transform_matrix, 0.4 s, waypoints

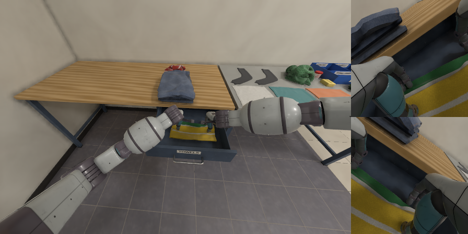R 783 -172 705, 7 0 -100, 100 0 7, 45, tips 22 25 153, 30 91 154, 6 91 154. L 789 34 701, 7 1 -100, -100 0 -7, 45, tips 22 -25 153, 30 -91 155, 6 -91 155. Base. Head 5 45. Camera 235 7 1328, 70 6 -71, 9 -100 0
right matrix: -0.005 0.997 0.073 0.783 1.000 0.004 0.004 -0.172 0.004 0.073 -0.997 0.705; gripper: 0.045; thumb: 0.022 0.025 0.153; index: 0.030 0.091 0.154; middle: 0.006 0.091 0.154
left matrix: -0.002 -0.998 0.069 0.789 -1.000 0.003 0.007 0.034 -0.007 -0.069 -0.998 0.701; gripper: 0.045; thumb: 0.022 -0.025 0.153; index: 0.030 -0.091 0.155; middle: 0.006 -0.091 0.155
base: 0.000 0.000 0.000
head: 0.087 0.785

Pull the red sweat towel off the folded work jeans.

right matrix: 0.009 0.997 0.078 0.765 1.000 -0.009 -0.003 -0.192 -0.002 0.078 -0.997 0.852; index: 0.030 0.091 0.155
left matrix: -0.006 -0.997 0.079 0.760 -1.000 0.006 -0.011 0.046 0.010 -0.080 -0.997 0.848; index: 0.030 -0.091 0.154
